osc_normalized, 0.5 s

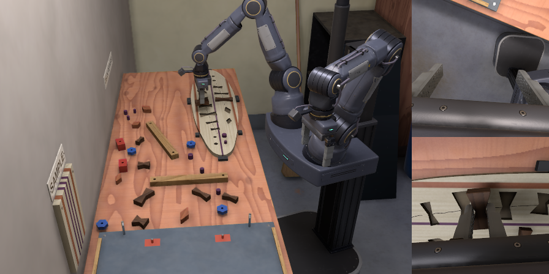R 378 -393 77, 0 0 -100, -17 -99 0, 19. L 299 433 309, 0 0 -100, 0 -100 0, 110. Base. Camera 946 1376 1080, -26 -80 -54, -95 33 -2

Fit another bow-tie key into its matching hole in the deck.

[-0.168, -0.245, -0.136, 0.003, -0.003, -0.126, 0.84, 0.000, 0.000, 0.000, 0.000, 0.000, 0.000, -1.00, 0.000, 0.000, 0.000]
